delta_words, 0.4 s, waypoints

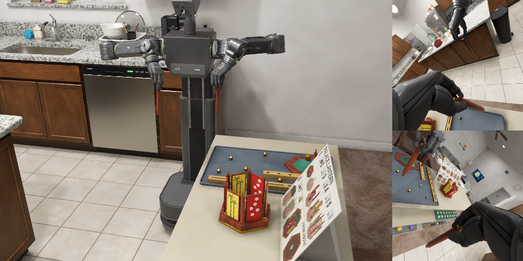R -186 653 1847, -5 98 -21, 44 -17 -88, 8, tips 14 28 105, 17 49 105, 3 47 104, -8 34 56, -18 33 50. L 87 651 1833, 0 100 0, 89 0 45, 7, tips 14 -27 105, 17 -48 105, 3 -46 105, -8 -34 56, -18 -33 50. Base. Camera 979, -1 43 90, 100 2 0

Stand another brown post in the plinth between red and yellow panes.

R right 5 near 1 tipaway 0 close 8t500512496i500493498m500496498r500500500l500500501 L right 5 down 1 near 1 tipaway 0 close 7t500489497i500506498m501504498l500500500 B509492509
